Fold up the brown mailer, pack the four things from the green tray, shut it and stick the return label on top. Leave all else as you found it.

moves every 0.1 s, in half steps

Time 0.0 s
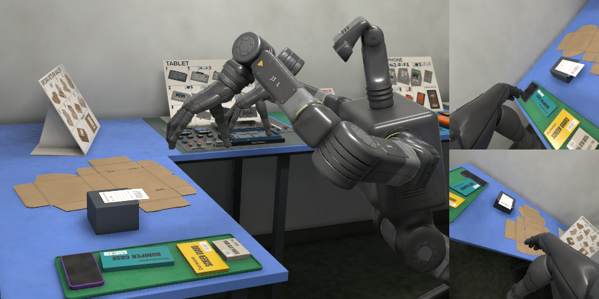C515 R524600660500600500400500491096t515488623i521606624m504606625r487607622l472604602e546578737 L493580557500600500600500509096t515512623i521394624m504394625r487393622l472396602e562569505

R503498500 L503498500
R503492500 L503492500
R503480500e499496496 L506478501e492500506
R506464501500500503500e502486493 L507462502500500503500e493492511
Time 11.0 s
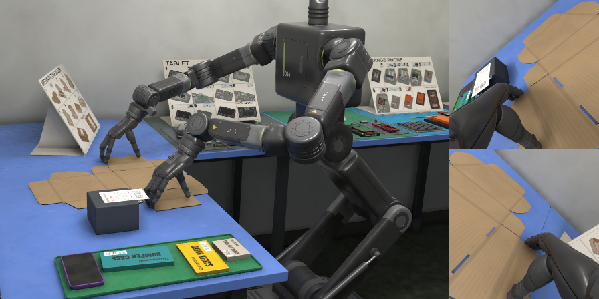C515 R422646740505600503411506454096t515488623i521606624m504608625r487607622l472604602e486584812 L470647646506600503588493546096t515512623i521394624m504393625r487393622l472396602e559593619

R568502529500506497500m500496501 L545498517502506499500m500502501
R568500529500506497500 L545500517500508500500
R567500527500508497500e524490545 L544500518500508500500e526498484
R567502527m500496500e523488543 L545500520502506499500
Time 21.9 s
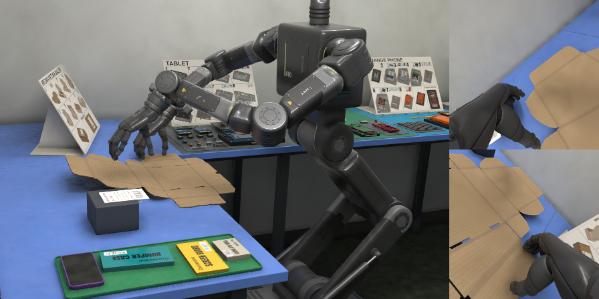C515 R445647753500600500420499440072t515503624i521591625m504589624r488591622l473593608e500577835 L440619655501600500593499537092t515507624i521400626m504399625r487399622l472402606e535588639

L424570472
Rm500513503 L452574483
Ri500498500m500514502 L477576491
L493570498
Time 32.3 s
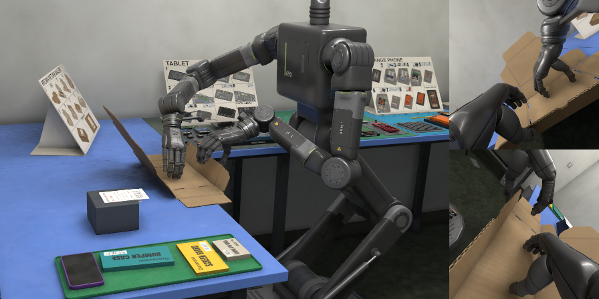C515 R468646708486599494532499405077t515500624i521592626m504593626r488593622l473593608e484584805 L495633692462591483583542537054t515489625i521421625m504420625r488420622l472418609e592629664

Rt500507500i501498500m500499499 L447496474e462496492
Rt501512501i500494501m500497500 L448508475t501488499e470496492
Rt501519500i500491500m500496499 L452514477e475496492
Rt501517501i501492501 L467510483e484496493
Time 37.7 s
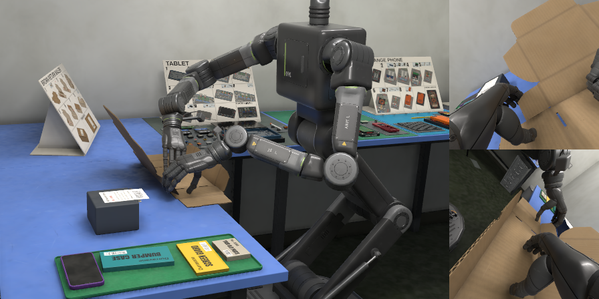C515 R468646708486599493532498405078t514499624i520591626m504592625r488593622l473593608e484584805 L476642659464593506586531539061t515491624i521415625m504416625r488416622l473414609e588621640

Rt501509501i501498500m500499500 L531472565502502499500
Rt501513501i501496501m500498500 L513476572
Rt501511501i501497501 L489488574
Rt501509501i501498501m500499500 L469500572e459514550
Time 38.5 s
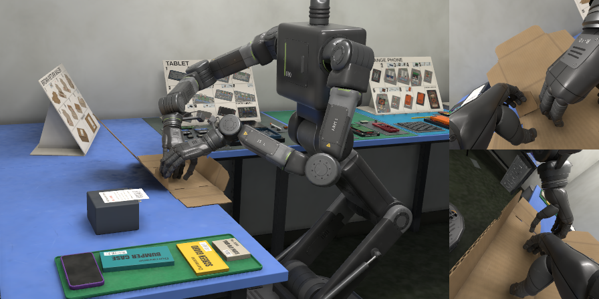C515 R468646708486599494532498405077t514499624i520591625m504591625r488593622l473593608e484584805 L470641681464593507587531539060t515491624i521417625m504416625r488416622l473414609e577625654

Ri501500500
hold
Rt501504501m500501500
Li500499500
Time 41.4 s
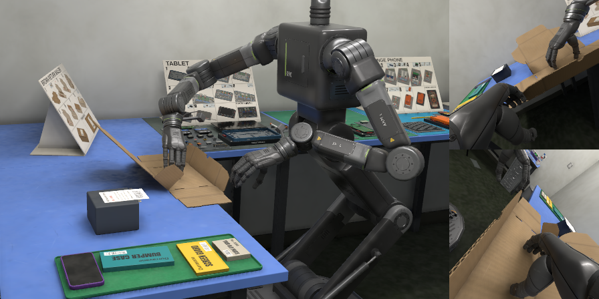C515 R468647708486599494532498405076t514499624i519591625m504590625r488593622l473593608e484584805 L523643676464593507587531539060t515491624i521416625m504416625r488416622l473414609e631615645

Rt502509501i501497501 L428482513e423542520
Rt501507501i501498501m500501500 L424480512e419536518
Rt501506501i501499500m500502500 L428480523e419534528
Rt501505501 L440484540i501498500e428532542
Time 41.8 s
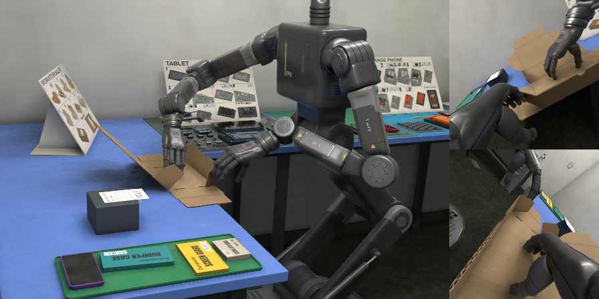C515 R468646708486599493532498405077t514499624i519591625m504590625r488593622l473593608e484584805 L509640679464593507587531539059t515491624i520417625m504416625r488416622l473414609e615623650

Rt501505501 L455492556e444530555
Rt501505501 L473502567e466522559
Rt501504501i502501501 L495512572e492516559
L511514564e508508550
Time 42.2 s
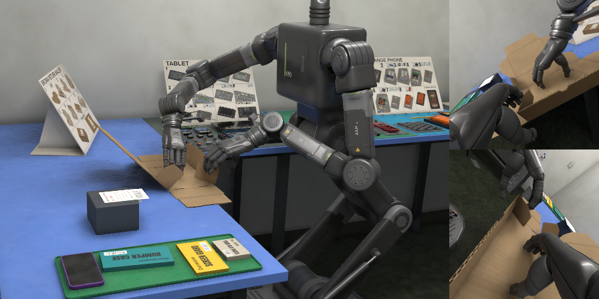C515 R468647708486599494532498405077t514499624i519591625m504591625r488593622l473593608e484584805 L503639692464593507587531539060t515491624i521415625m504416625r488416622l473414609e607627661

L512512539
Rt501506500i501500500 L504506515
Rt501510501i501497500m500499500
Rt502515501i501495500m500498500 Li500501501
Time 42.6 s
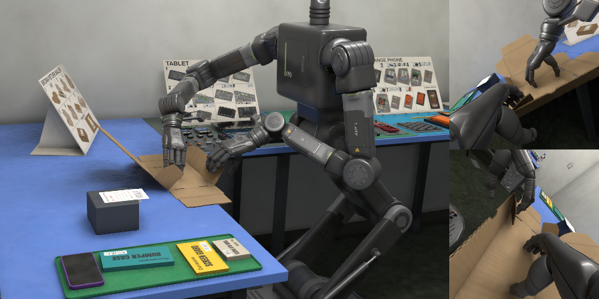C515 R468647708486599494532498405077t514499624i519591625m504591625r488593622l473593608e484584805 L505641697464593507587531539061t515491624i521414625m504416625r488416622l473414609e609628665

Rt502512501i501496501
Rt502509501i501497501m500499500 L494494474
Rt501507501i502498501m500501500 L489486436i500502500
Rt501505501 L498482408
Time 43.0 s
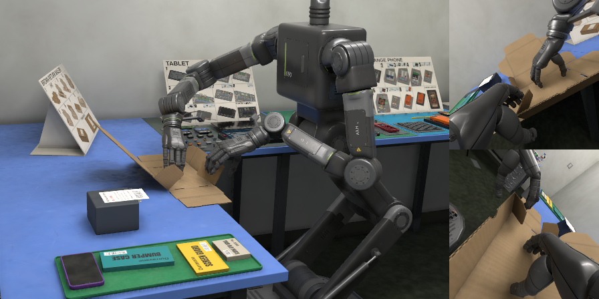C515 R468646708486599494532498405076t514500624i519592626m504590625r488593622l473593608e484584805 L504639690464593507587531539060t515491624i521415626m504416625r488416622l473414609e609627661

Ri502499500m500502500 L522484404503500500500e535470417
Rt501504500 L541486406511496501500e561456410
Rt501507501i501499500 L551482402523492502500
Rt501509501i501498501m500499500 L550490398530490501500
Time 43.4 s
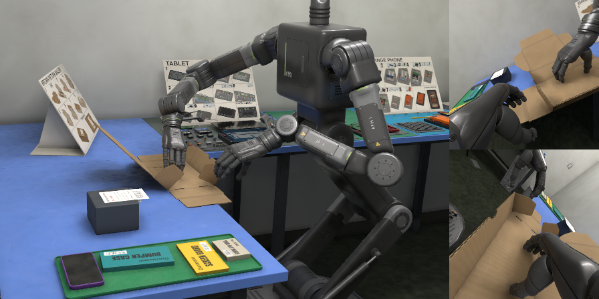C515 R468646708486599493532498405077t514499624i520591625m504592625r488593622l473593608e484584805 L513636671462591515585528544060t515491624i521416626m504416625r488416622l473414609e619619644

Rt501507501 L548504395533490502500
Rt501506501i501499500m500499500 L539528397530492501500
L531548403525492502500
Rt502508501i502498500 L521566425518494500500
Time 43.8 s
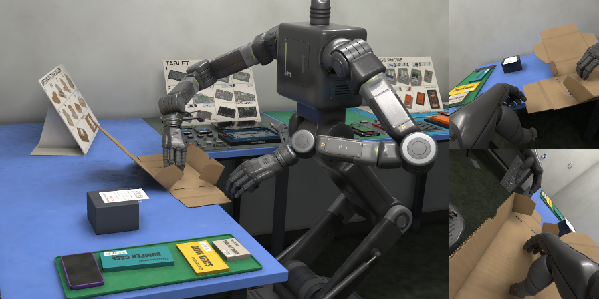C515 R468647707486599494532498405077t514499624i519591625m504591625r488593622l473593608e484584805 L521642652460586530582519554060t515491624i521416626m504416625r488416622l473414609e635602629

Rt502508501i502499501 L509576461511496501500
Rt502507501m500501500 L496570498e499522524
Rt501506501i501500501 L488554523e491536533
Ri501500500 L482518528e486528524
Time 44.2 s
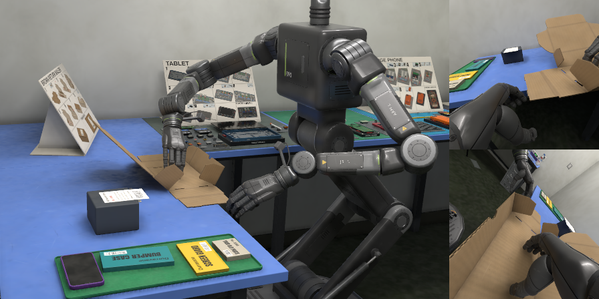C515 R468646708486599493532498405077t514499624i519591626m504591625r488593622l473593608e484584805 L521654652459585533582518555060t515491624i521416626m504416625r488416622l473414609e636603632

Rt501509501i501499500m500499500 L481476521e487514506
Rt502512501i501497500 L478438518499500498500e483502488
Rt502513501m500498500 L474416522496500495500e472504482
Rt502512501m500499500 L467406535492498494500i501499499e450520490
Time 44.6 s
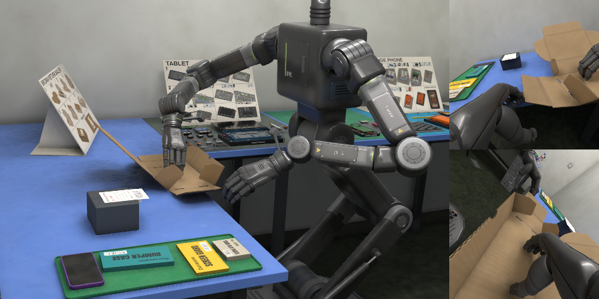C515 R468646708486599494532498405076t514499624i519591625m504590625r488593622l473593608e484584805 L517642655460586531581518555060t515491624i520417626m504416625r488416622l473414609e632605631

Rt502510501i502497501 L462406548487498490500
Rt502508501i502498501m500501500 L459412563485498489500
Rt502506501i502499501 L456418576483498488500i501498500
L457434586481498487500
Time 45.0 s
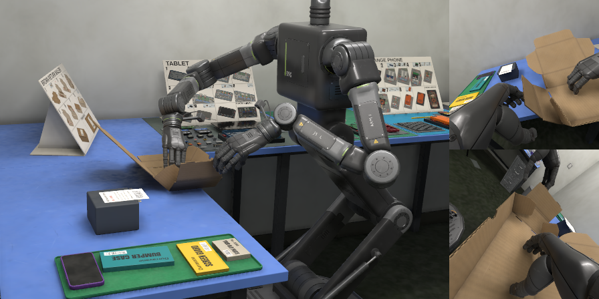C515 R468646708486599493532498405077t514499624i520591626m504591625r488593622l473593608e484584805 L509626667465592521581518556060t515491624i521416625m504416625r488416622l473414609e614616636

Ri501499500m500501500 L458450590481498487500
Rt501510501i501498500m500499500 L459468589485498489500e368538579
Rt501512501i501496500 L463480583490498491500
L473490559492500494500
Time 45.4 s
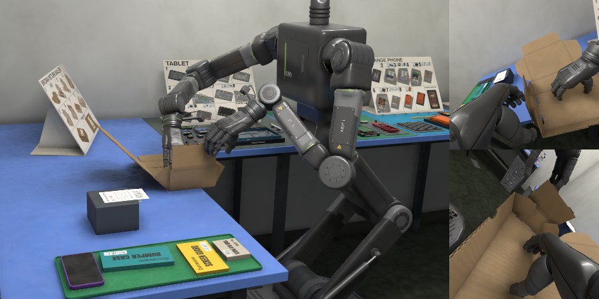C515 R468646708486599494532498405076t514499624i520591625m504590625r488593622l473593608e484584805 L502620684472595511581518556061t515491624i521415625m504416625r488416622l473414609e588625651

Rt501510501i501497501 L486496527
Rt501508501i501498501m500501500 Li500501501
Rt501506501
Rt501505500i502499500
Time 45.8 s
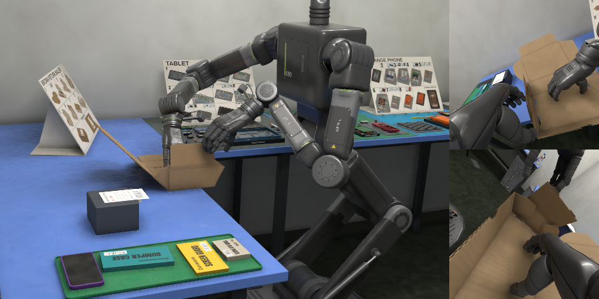C515 R468646708486599493532498405077t514499624i519591626m504591625r488593622l473593608e484584805 L502619686472596510582518555061t515491624i521415626m504416625r488416622l473414609e584626654

Rt502507501i502498500 L493492495
Rt502510501i502497500 L481460480
Rt502509501 L467432467500502500500t500504500i501497500m500496500r500496500l500496500
Rt501507501i501498501 L465444474496516498500t500508500i501491499m500492500r500491500l500493498
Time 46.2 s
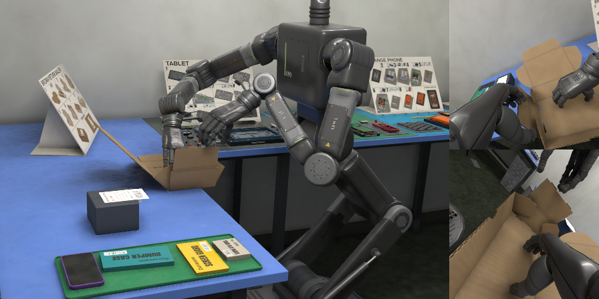C515 R468646708486599494532498405077t514499624i520591625m504591625r488593622l473593608e484584805 L498611682472595511582518554063t515492624i521414626m504414625r488414622l473411609e577624654

Rt501506501i501499501 L471476493493528498500
Rt501505501m500501500 L475500505490536498500i500495499
R502518506502500496500 L476506509489538499500i499499500l500500501e494484461
R502478512507504486500t501503500i502501500m500502500r500501500l500502499 L476510509489538499500
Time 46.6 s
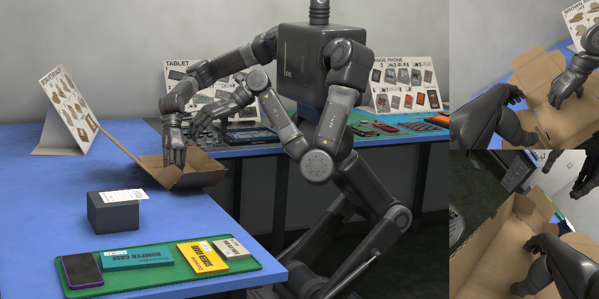C515 R468646708488599495532499405076t513501625i519592626m504591625r488593622l473593608e484584805 L493610683476597510593520531076t515499624i521407625m504408625r488407622l473407608e573621648

R500434518509508480500t502503500i502498500m500497500r500497500l500496501 L478512511490538498500
R499402524505516481500t501503500i501497500m500495500r500495500l500495502 L480510514490538498500l500499500
R505408537504524486500t501504500i500497500l500495501 L482508515489538499500
R511426548501534492500t500504500i500497500m500495500r500495500 L483510517490538501500l500498499
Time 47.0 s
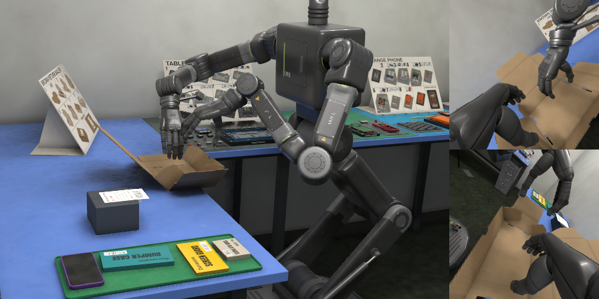C515 R469630714499600499519500402068t515505625i521589626m504587625r488589622l473587610e483577811 L489613685481598508598519503076t515499624i521407625m504408625r488407622l473406608e571618642

R512444555500538497500t500495500i500504500m500506500r500505500l499508497 L482510515490538501500
R509460558499540498500t500488500i500511500m500513500r500511500l500511496 L483510514490538498500
R502470556500542500500t500484499i500513500m500518500r500516500l500513495 L480510514490538498500
R489484553501542502500t500487498i500510499m500514500r500510500l500510495 L480510514490538498500l499497499
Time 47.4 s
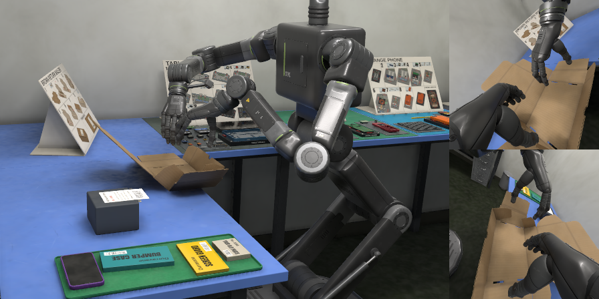C515 R470622726499600499490499400093t515493624i521601626m504601626r488601622l473599605e488571824 L485615689484599506596517476076t515499624i521407625m504408625r488407622l473409608e567614637

R481494549503542503500i500507498r500507500 L480510514489538499500
R473504549504542502500r500505500l499504498e524482538 L482510513489538499500
R471508550504542502500 L480510514490538501500
R469510550503540503500 L480510514492538499500
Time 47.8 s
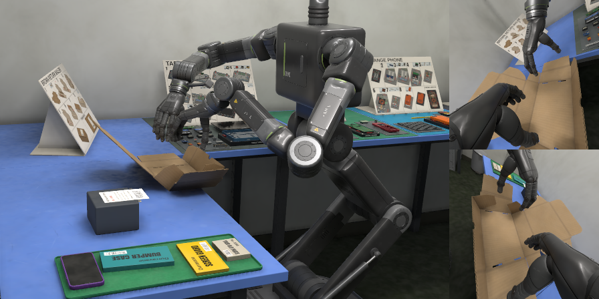C515 R464623736498600501462500407096t515488623i521606624m504606626r487607622l472604602e493568832 L480617691486599502586513450076t515499624i521407625m504408625r488407622l472407608e562609634

R469512550503540503500 L482510515490538498500
R467512548503542503500 L483508514490538498500
R469512550504542505500 L482510513489538499500
R469510550504542505500 L482510513489538499500
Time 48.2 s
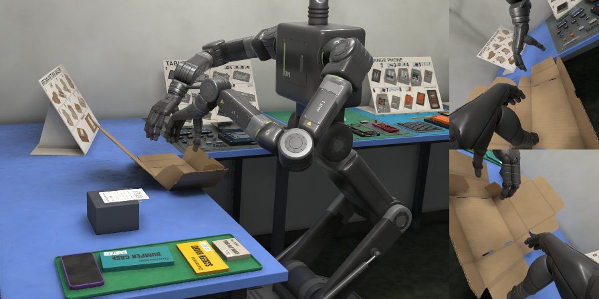C515 R457626746496600504437501422096t515488623i521606624m504606626r487607622l472604602e497567837 L476620694487599498570507429076t515499624i521407625m504408625r488407622l472406608e556605634

R469510550503542503500 L482510515492538499500
R469510550504542502500 L482508515492538499500
R469510550505542503500 L485508513492534499500
R467510548504542505500 L491504508494522499500
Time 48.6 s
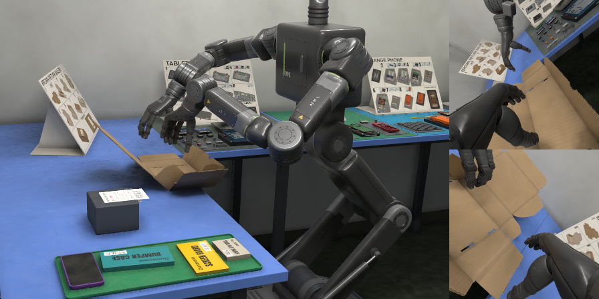C515 R450628757496600507417501444096t515488623i521606624m504606626r487607622l472604602e500567840 L473622697487599495550502413076t515499624i521407625m504408625r488407622l472406608e548600635

R469516547503540503500 L498502501497508500500
R472526544503534503500 L502498499
R480542538503526503500
R486566530503516503500
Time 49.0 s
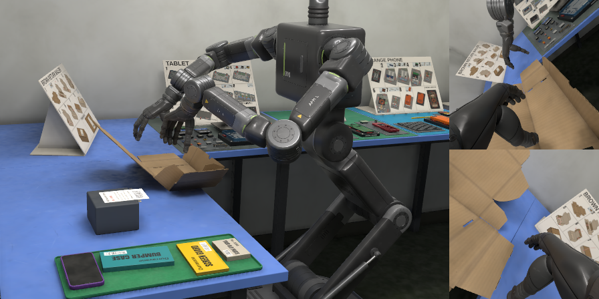C515 R444635765496600509407500463096t515488623i521606624m504606626r487607622l472604602e501568840 L473622697487599494549501413076t515499624i521407625m504408625r488407622l472406608e547600636

R493578519e499520493
R498554510
R500518503
hold
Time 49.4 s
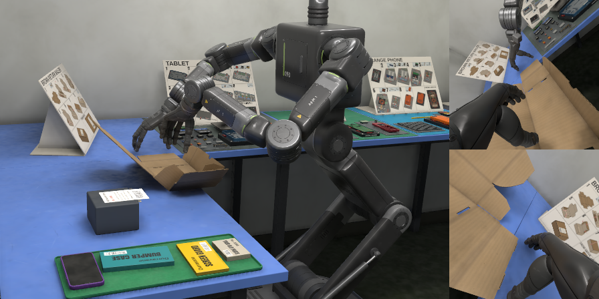C515 R443645767496599509407500464096t515488623i521606624m504606626r487607622l472604602e501571839 L472622697487599494549501413076t515499624i521407625m504408625r488407622l472406608e547600636

hold
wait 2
L504498499
R503498497 L506496501
hold
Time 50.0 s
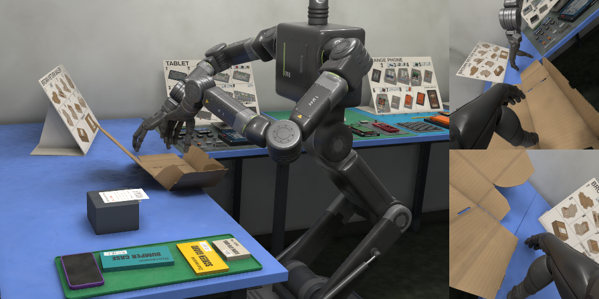C515 R443645767496599509407500464096t515488623i521606624m504606626r487607622l472604602e501571839 L473621697487599494549501413076t515499624i521407625m504408625r488407622l472406608e548600635

hold
L503498500
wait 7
R503508495
R507520489
R512518480
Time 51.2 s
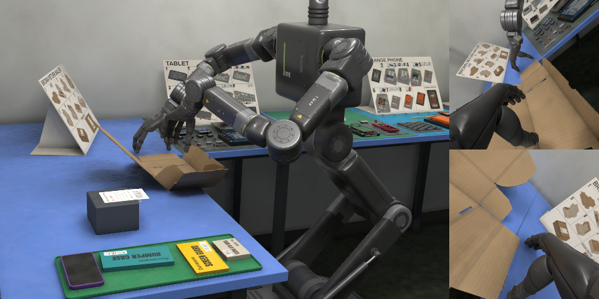C515 R444647766496599509407499464096t515488623i521606624m504606626r487607622l472604602e501572838 L473621697487599494549501413076t515499624i521407625m504408625r488407622l472406608e548600636

R517506470
R522500458
R526498450
R529498444502502499500t501500500
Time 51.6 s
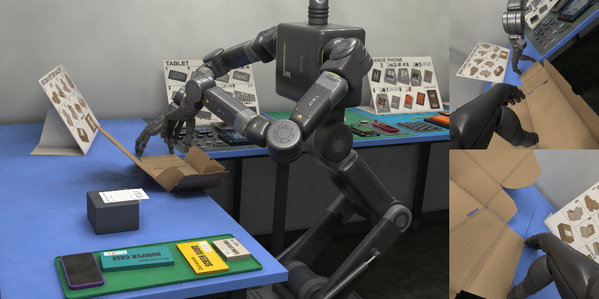C515 R447647759496599509407499464096t514488623i521606624m504607625r487607622l472604602e499576835 L473621697487599494549501413076t515499624i521407625m504408625r488407622l472406608e548600636

R531498440
R531500440499502498500
R529500444500502500500
R526500453500502500500i501499500
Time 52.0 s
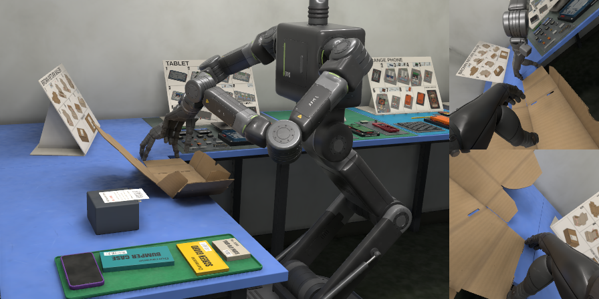C515 R453647748496599509406499466096t515488623i521606624m504607625r487607622l472604602e496583827 L473621697487599494549501413076t515499624i521407625m504408625r488407622l472406608e547600636

R520496462 L505500493
R512478483e490494491 L516504463500502500500
R503456497t500509502i500492503m500497500r500497500l500498501 L529510432
R504440499494500502500t500514502i500487502m500492500r500491500l501494503 L537512410500502500500
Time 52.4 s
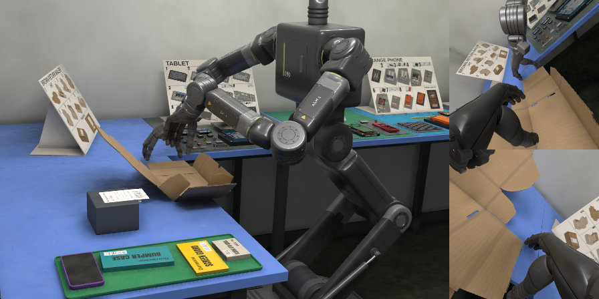C515 R455644743496599509406499467096t515489623i521604624m504606626r487607622l472604603e494583825 L475623691487599494548501412076t515499624i521407625m504408625r488407622l472406608e552600631

R512440490488498505500t500517501i500484501m500489499r500488500l501492504 L538518411500504500500
R520452483479496509500t500512500i500490499m500489500r500489500 L531532428
R523466481472492513500t500509500i500492499m500488500r500489500l500495503 L523554450
R526478481467492514500m500489500r500489500l500493503 L514574473
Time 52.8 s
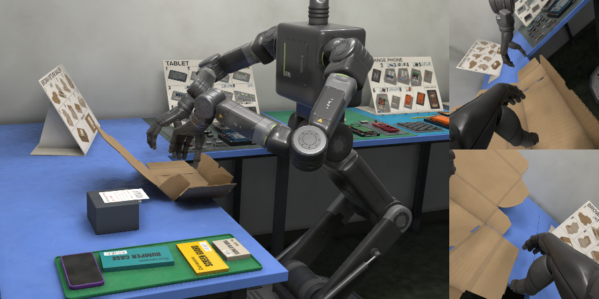C515 R458635741492600499407492465071t515506624i521589625m504594625r488594622l473596606e496580829 L481628677487599494546501411076t515499624i521407625m504408625r488407622l472406608e563601623

R527482480466492515500t500511500i500495500m500498500l500491503 L507582489
R530482477466492515500t501523498i500489500m500497500 L502556499
R527484480469492516500t500501500i500498500m500499500l500497500 L500522500
R518488485479494509500t500493500i500502500m500496500
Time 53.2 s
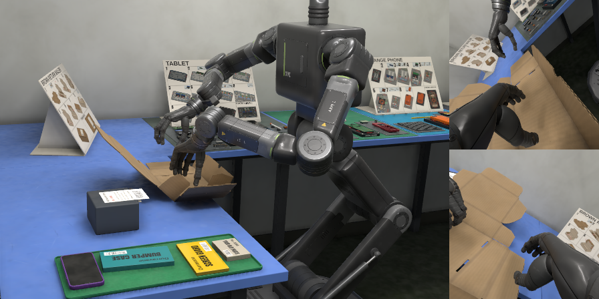C515 R463631735481594473411472464045t516523624i521579625m504587625r488585622l473587609e502581835 L482641675487599494546501411076t515499624i521407625m504408625r488407622l472406608e567604625

hold
hold
hold
hold
hold
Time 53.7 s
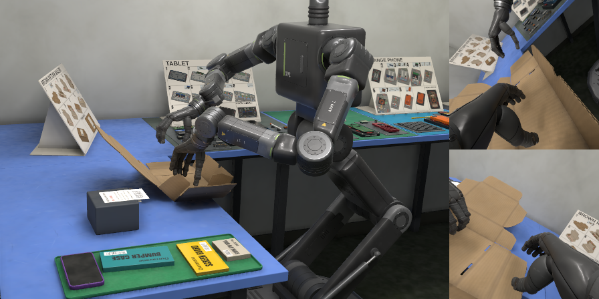C515 R464630734480593469412469464059t515510624i521584625m504584625r488585622l473587609e503581836 L482641675487599494547501411076t515499624i521407625m504408625r488407622l472406608e567604625

L495522504500504500500
R495502497 L488542507
R463518484 L490550506500504500500
R428536469500502500500e471524459 L496536501
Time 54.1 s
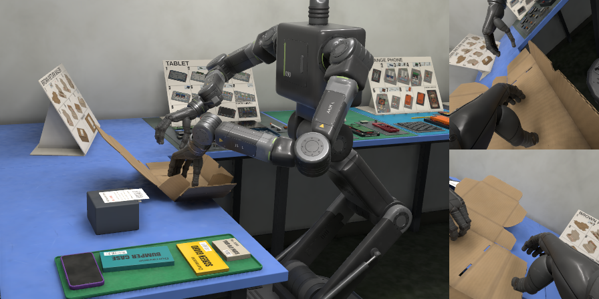C515 R462632733480593469412469464059t515510624i521584625m504584625r488585622l473587609e502582835 L480647676487599495545501411076t515499624i521408625m504408625r488407622l472406608e566605627

R403548459e464530444 L500526497
R403550456500502500500e464532439 L502526496
R422546448 Lt500498501
R456540441
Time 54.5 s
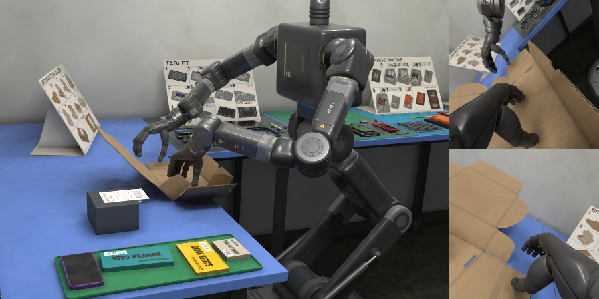C515 R444641725480593469411470465059t515510624i521584625m504584625r488585622l473587609e496588823 L480647677486599495544502410077t515501624i521409625m504408625r488407622l472406608e565606627

R501524442 Lt500497501i501498500
R538508455
R561488470t501498500 Lt500496500i501497500
R566470479500502500500
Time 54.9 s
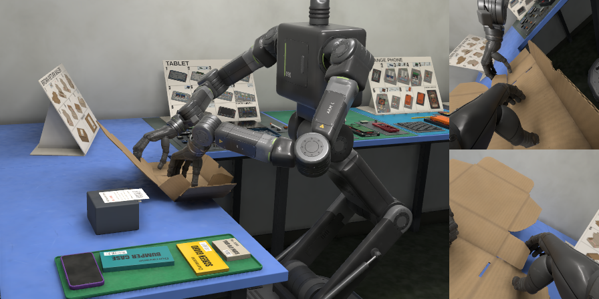C515 R449643716480593469411469465060t515511624i521586625m504584625r488585622l473587609e495594816 L480647677487599495544501410077t515500624i521409625m504408625r488407622l472406608e565606627

R565462472e499506490
R557466455i500498500 Lt499496501
R544480437 Li500497501
R529496426i501497500 Lt499496501
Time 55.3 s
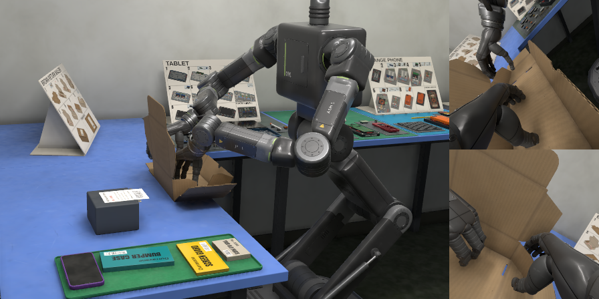C515 R460637709479593470411469467061t515509624i519586625m504584625r488585622l473587609e495597811 L480647677487599495545501411077t515500624i521409625m504408625r488407622l472406608e565606627

R513514419
R502528421i503496501e494524430 Lt499496501
R492524450i503499501 Lt500491501i502499500m500502500
R492510481 Lt500485501i502504500m500504500
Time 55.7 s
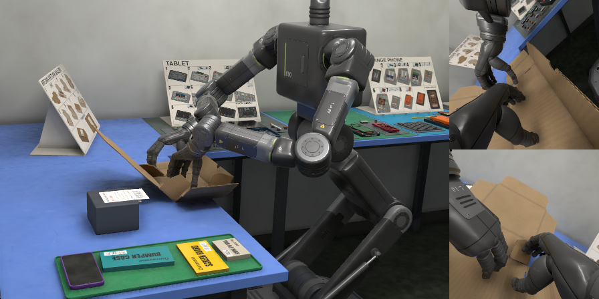C515 R461641695479593470411469466059t515509624i520583626m504584625r488585622l473587609e494602798 L480647676486599495545502411075t515499625i519410626m504408625r488407622l472406608e565606627

Ri502500500 Lt501476500i501510500m500506500
Lt501475499m500505500
Ri501501500 Lt501478500
Ri500502500 Lt501484500i502507500m500499500
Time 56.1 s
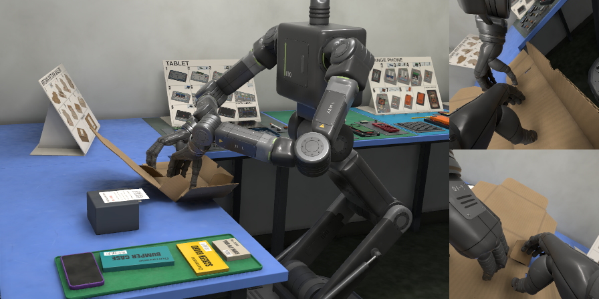C515 R461641695479593470411469466059t515509624i522582626m504584625r488585622l473587609e494602798 L480647676486599494545501411066t514493625i519410626m504414625r488407622l472406608e565606627

Lt502492500i502505500m500497500
R494504499 Lt502495500i502503500
Ri499502500 Lt502498500i502501500m500497500
Ri499502500 Lt501499500
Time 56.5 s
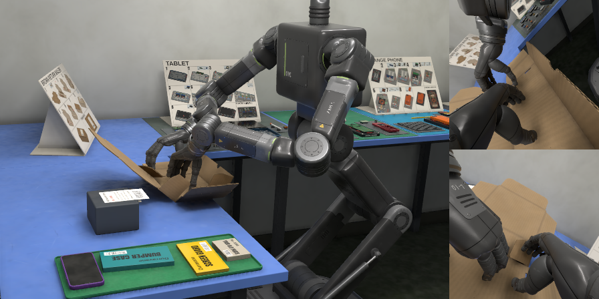C515 R460641695480593469411469466060t515509624i522583626m504584625r488585622l473587609e494602798 L480647676486599494545501411069t514494625i519410625m504411625r488407622l472406608e565606627

Ri499502500 Lt501500500i502499500m500498500
Lt501501500
hold
R498498507 Lt501502500i502498500m500499500
R501482538
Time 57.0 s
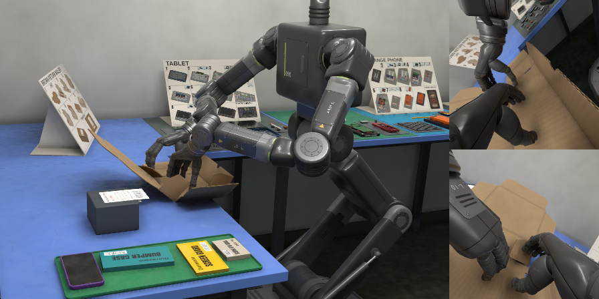C515 R460641696479593470411469466060t515509624i521585626m504584625r488585622l473587609e494602798 L480647676486599494545501411070t514495624i519411625m504409625r488407622l472406608e565606627

R501472572
R489476593e506460591 Lt501502500m500499500
R483492592e512456589
R507506593i500499500e526462590
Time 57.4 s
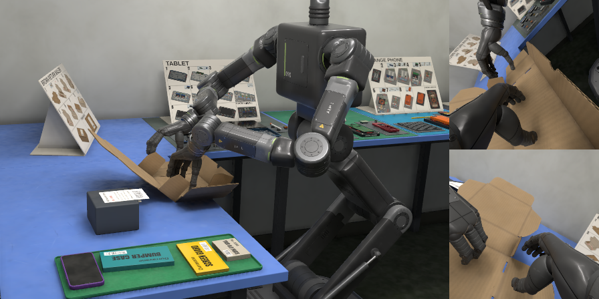C515 R459637712479593470411469466061t515509624i521585626m504584625r488585622l473587609e495595814 L480647676486599494545501411071t514496624i519411625m504408625r488407622l472406608e565606627

R541514590e543470589
R566516588e549472587
R572516583e550470578
R583518571e551474567 Li502497500
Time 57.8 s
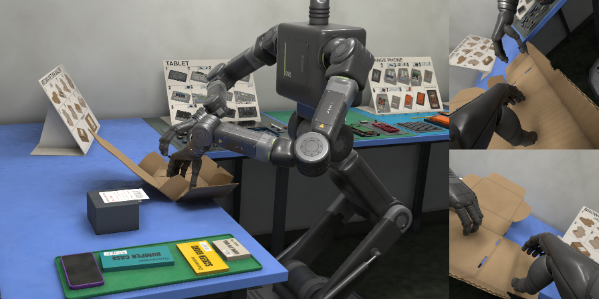C515 R469640730479593469411469466060t515509624i521584626m504584625r488585622l473587609e504589832 L480647676486599494545501411071t514496624i519411625m504408625r488407622l472406608e565606627

R592518561e550480554
R599516550e547484544
R597516541e542492535
R584512513e531512513
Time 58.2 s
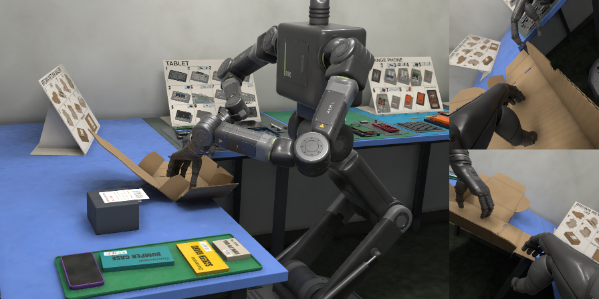C515 R489643742479593469411469466060t515509624i521584626m504584625r488585622l473587609e514586841 L480647676486599494545501411071t514496624i519411625m504408625r488407622l472406608e565606627

R563506482
R524496451
R491490440
R463480437
